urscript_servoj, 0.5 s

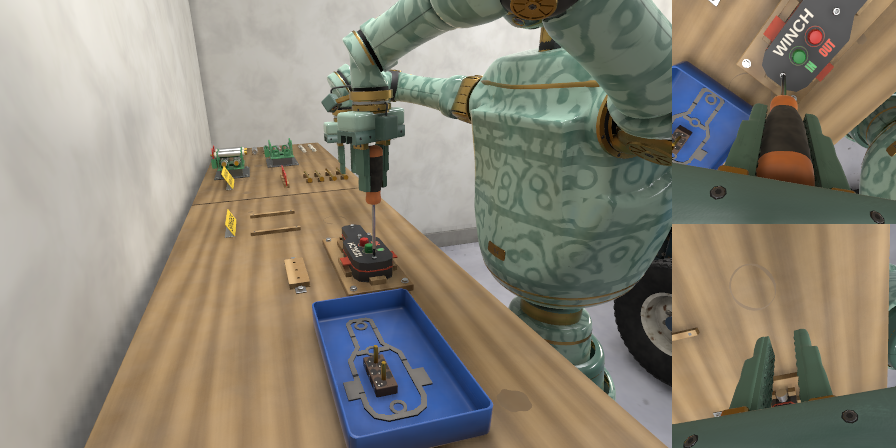R joints 121 72 -103 126 137 -113 -1, 395 -318 148, -1 0 -100, -100 -1 1, 18. L joints 133 16 -109 102 147 -91 41, 432 31 200, -1 0 -100, -89 -45 1, 29. Torso joints 274. Base. Camera 619 662 375, -17 -92 -35, -98 20 -5
servoj([2.1200, 1.2615, -1.8006, 2.1932, 2.3841, -1.9639, -0.0135]) # right
rq_move(213) # right
servoj([2.3271, 0.2789, -1.9002, 1.7867, 2.5733, -1.5915, 0.7147]) # left
rq_move(188) # left
set_torso([0.274])
set_base([0.000, 0.000, 0.0000])

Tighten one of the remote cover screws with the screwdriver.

servoj([2.4697, 0.2197, -2.0666, 1.7818, 2.6574, -1.4260, 1.7058]) # left
rq_move(255) # left
set_base([0.000, 0.000, 0.0003])
